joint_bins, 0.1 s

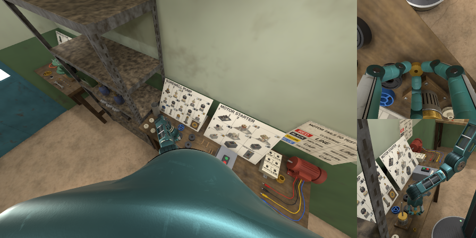R joints -26 23 53 -32 -100 -53, 434 112 34, 0 0 -100, 15 99 0, 20, tips 0 -19 151, 16 9 151, -15 9 151. Torso joints 813. Base. Camera 97 11 912, 51 9 -85, 17 -99 0

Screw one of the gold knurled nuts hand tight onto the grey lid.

128 127 131 128 126 127 9 128 128 128 128 128 128 128 128 128 128 128 128 128
